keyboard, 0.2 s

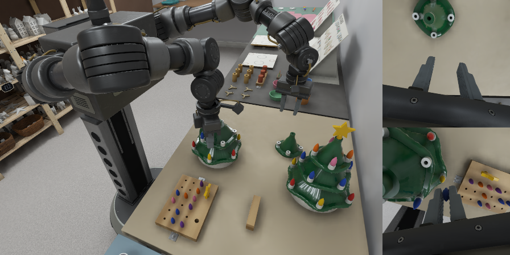R 22 486 515, 0 100 0, 13 0 -99, 11. L 332 499 683, 1 100 0, -81 0 59, 38. Base. Camera 1460, -5 63 77, 100 8 0

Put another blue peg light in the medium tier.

R> d29 r26 w27 e4 x3
